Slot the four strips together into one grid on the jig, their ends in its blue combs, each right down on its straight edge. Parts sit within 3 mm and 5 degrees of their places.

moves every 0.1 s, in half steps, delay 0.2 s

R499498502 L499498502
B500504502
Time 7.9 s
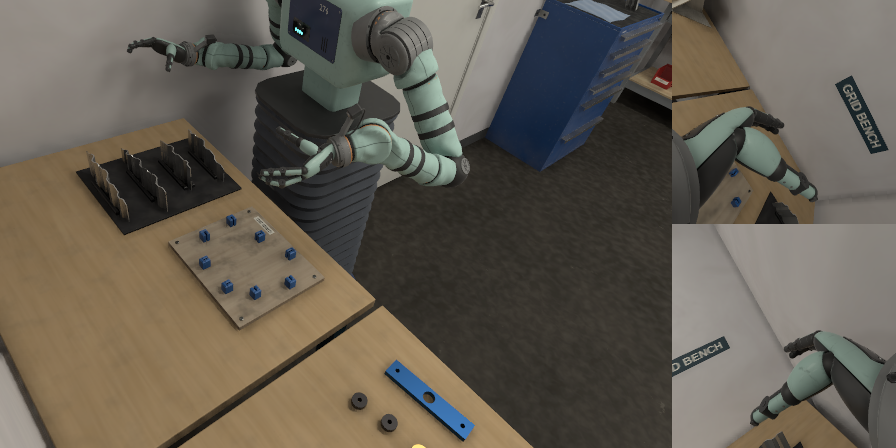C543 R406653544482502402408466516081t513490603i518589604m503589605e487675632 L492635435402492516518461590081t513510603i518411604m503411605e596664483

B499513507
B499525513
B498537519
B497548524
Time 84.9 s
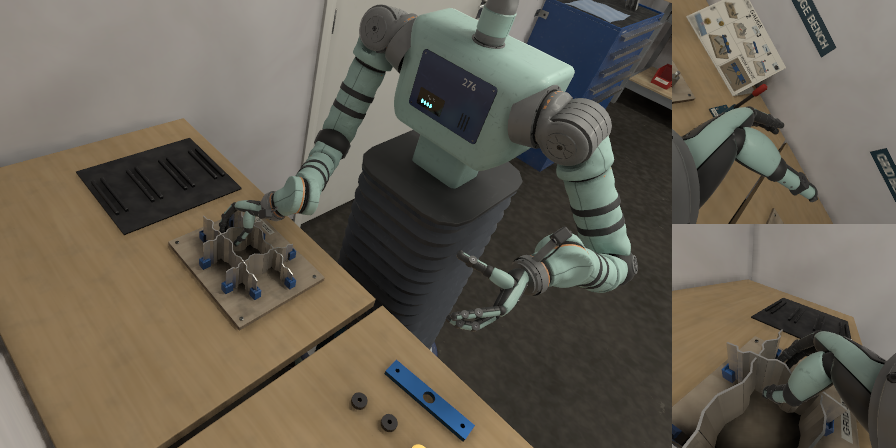C543 R472701443461586466431498572037t513514605i518564606m504564605e527677512 L569635366401492513515461591081t513510603i518411604m503411605e671664416

R500496503
R500486503
R500472503
R502450504e502498491
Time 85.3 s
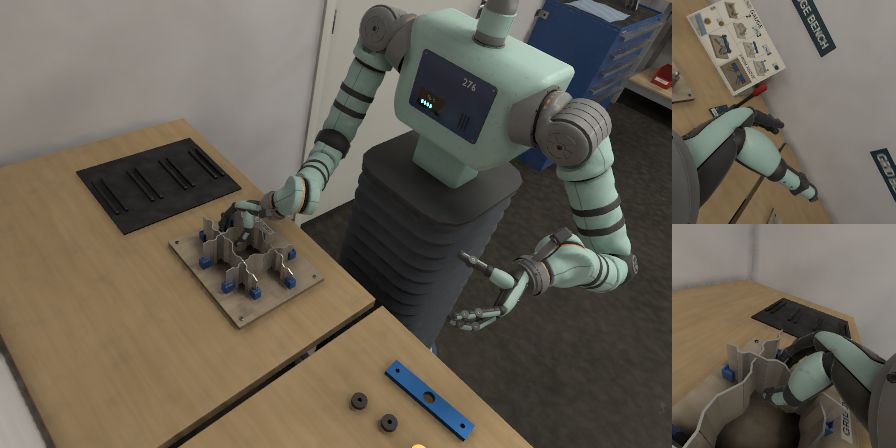C543 R472701443461586466431498572040t513513605i518565605m503565605e527677512 L569635366401492513515461591081t513510603i518411604m503411605e671664416

R506430508e507498487
R515418516e518500486
R521414527
R526416534e526504489
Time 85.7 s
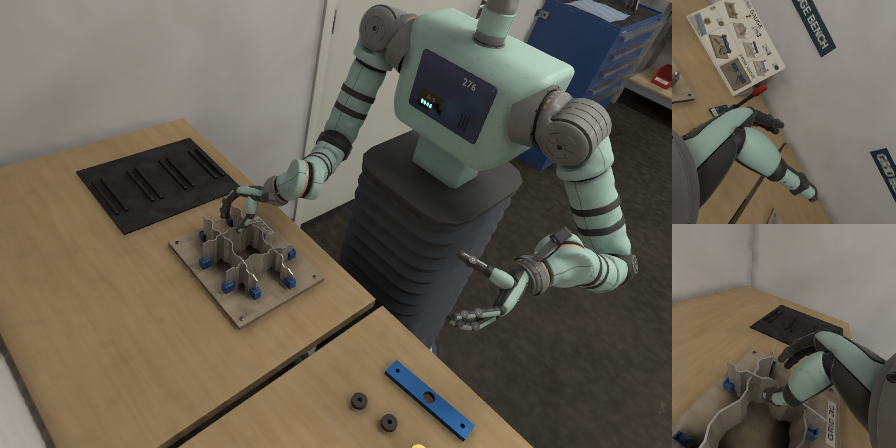C543 R473689444462586465431498572040t513513605i518566605m503565605e528677510 L569635366401492513515461591081t513510603i518411604m503411605e671664416

R529424537e515502492
R524442530e507500495
R515462519e501498496
R506482511
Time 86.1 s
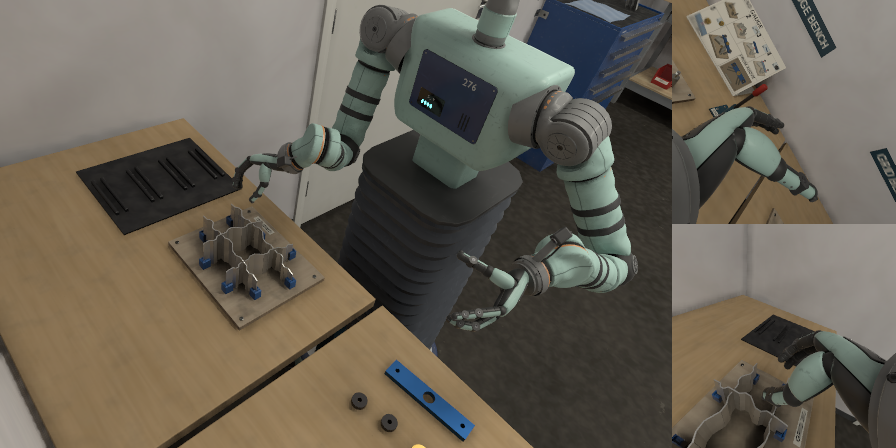C543 R479672451462585465430498572040t513513605i518566605m503565605e533677508 L569635366401492513515461591081t513510603i518411604m503411605e671664416

R502494504
hold
hold
hold
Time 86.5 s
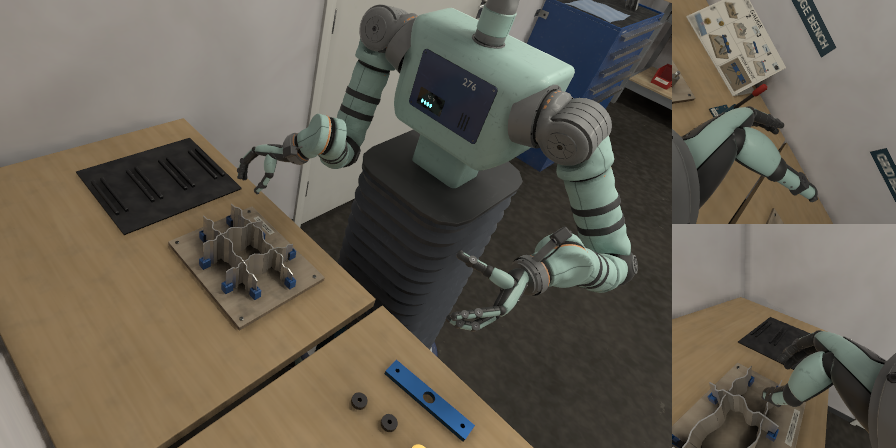C543 R481669453461586465431498572040t513513605i518566605m503565605e533677507 L569635366401492513515461591081t513510603i518411604m503411605e671663416

hold
hold
hold
hold
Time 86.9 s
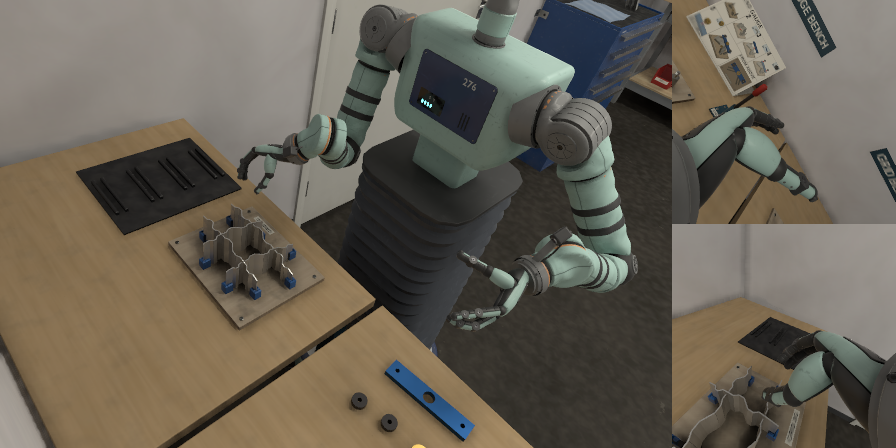C543 R481669453461586466431498572040t513513605i518566605m503565605e533677507 L569635366401492513515461591081t513510603i518411604m503411605e671663416

hold
hold
hold
hold
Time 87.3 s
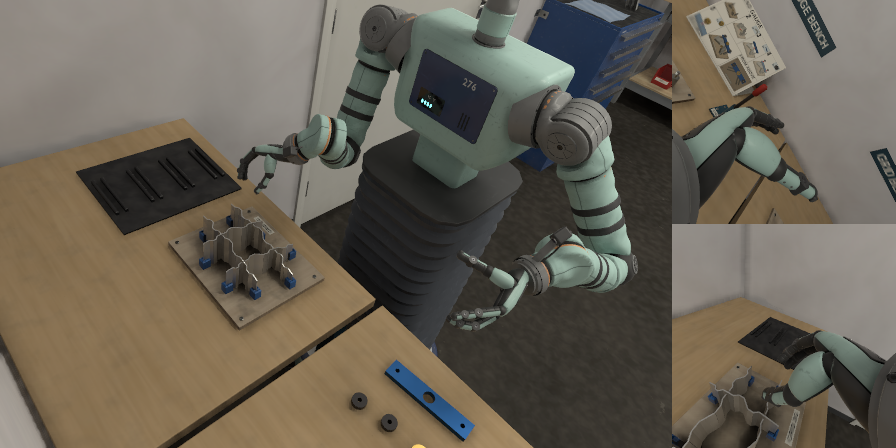C543 R481669453461586466431498572040t513513605i518566605m503565605e533677507 L569635366401492513515461591081t513510603i518411604m503411605e671663416

done
